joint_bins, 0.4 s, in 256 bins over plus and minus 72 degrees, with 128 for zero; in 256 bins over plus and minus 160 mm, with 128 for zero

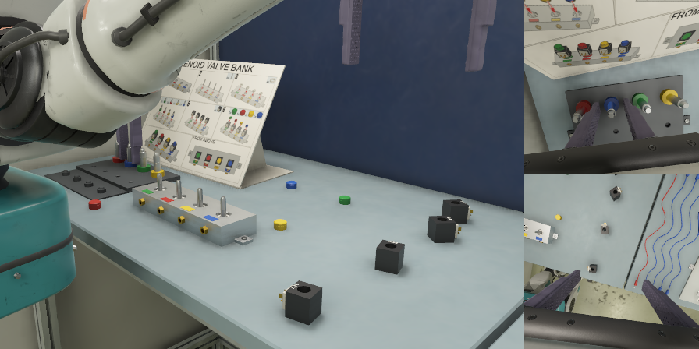R joints 163 63 -132 92 -61 115 -156, 360 -420 308, 0 0 -100, 0 -100 0, 128. L joints 101 39 -115 57 107 -81 6, 591 367 25, 0 0 -100, -15 -99 0, 48. Torso joints 356. Base. Camera -188 -635 339, 77 58 -28, 60 -80 1

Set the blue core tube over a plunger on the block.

128 128 128 128 128 128 128 255 126 128 128 128 127 129 128 96 128 128 128 128
